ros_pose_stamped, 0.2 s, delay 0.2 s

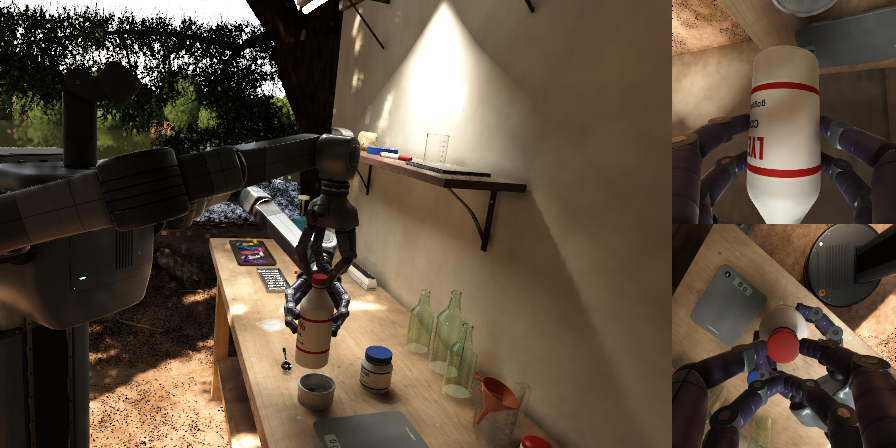R 493 267 1202, 0 -1 -100, -100 7 0, 28, tips 22 -24 175, 22 23 175, -22 6 175, -22 -7 175. L 490 245 1094, 41 -82 -40, 89 45 0, 66, tips 22 42 176, 22 -42 176, -22 -41 176, -22 41 175. Camera 918 -629 1537, -41 89 -22, 89 44 11
right_pose: {position: {x: 0.4927, y: 0.2673, z: 1.2022}, orientation: {x: 0.681, y: -0.733, z: 0.005, w: 0.004}}
right_gripper: {position: 0.0279}
right_thumb: {thumb_x: 0.0219, thumb_y: -0.0240, thumb_z: 0.1748}
right_index: {index_x: 0.0221, index_y: 0.0232, index_z: 0.1753}
right_middle: {middle_x: -0.0221, middle_y: 0.0058, middle_z: 0.1746}
right_ring: {ring_x: -0.0221, ring_y: -0.0066, ring_z: 0.1746}
left_pose: {position: {x: 0.4901, y: 0.2454, z: 1.0936}, orientation: {x: 0.437, y: 0.712, z: -0.288, w: 0.468}}
left_gripper: {position: 0.0656}
left_thumb: {thumb_x: 0.0223, thumb_y: 0.0424, thumb_z: 0.1755}
left_index: {index_x: 0.0221, index_y: -0.0424, index_z: 0.1756}
left_middle: {middle_x: -0.0221, middle_y: -0.0407, middle_z: 0.1755}
left_ring: {ring_x: -0.0221, ring_y: 0.0415, ring_z: 0.1754}

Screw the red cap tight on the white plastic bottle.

right_pose: {position: {x: 0.5061, y: 0.2598, z: 1.2017}, orientation: {x: 0.357, y: -0.934, z: 0.008, w: 0.000}}
right_gripper: {position: 0.0129}
right_thumb: {thumb_x: 0.0221, thumb_y: 0.0020, thumb_z: 0.1634}
right_index: {index_x: 0.0221, index_y: -0.0156, index_z: 0.1557}
right_middle: {middle_x: -0.0221, middle_y: -0.0299, middle_z: 0.1513}
right_ring: {ring_x: -0.0221, ring_y: 0.0285, ring_z: 0.1515}
left_pose: {position: {x: 0.4903, y: 0.2457, z: 1.0955}, orientation: {x: 0.438, y: 0.712, z: -0.288, w: 0.468}}
left_gripper: {position: 0.0507}
left_thumb: {thumb_x: 0.0221, thumb_y: 0.0141, thumb_z: 0.1678}
left_index: {index_x: 0.0231, index_y: 0.0005, index_z: 0.1608}
left_middle: {middle_x: -0.0211, middle_y: 0.0012, middle_z: 0.1616}
left_ring: {ring_x: -0.0211, ring_y: 0.0004, ring_z: 0.1633}
